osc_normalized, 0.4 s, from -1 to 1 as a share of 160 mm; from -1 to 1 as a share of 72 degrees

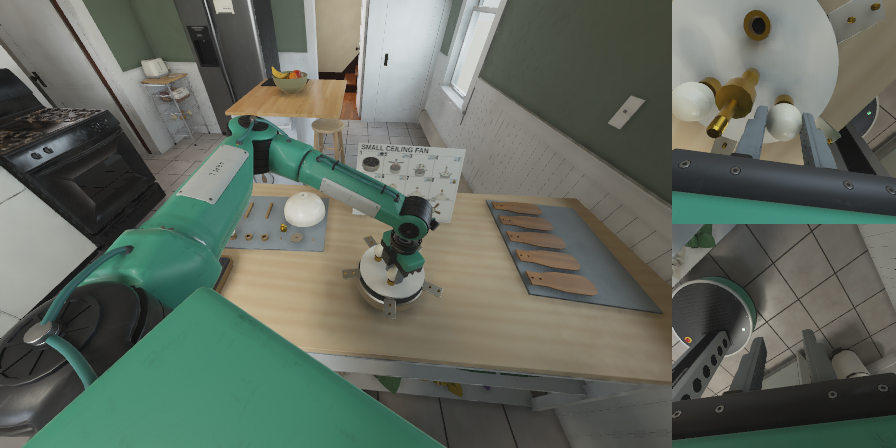R 241 -564 301, 1 0 -100, -2 -100 0, 38. L 494 70 153, 0 0 -100, -62 -78 0, 34. Base. Head 30 45. Camera 124 38 681, 61 35 -71, 50 -87 0

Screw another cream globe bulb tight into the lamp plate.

[0.000, 0.000, 0.000, 0.000, 0.000, 0.000, 0.31, 0.000, 0.000, 0.000, -0.001, 0.000, -0.365, 0.46, 0.000, 0.000, 0.000, 0.000, 0.000]
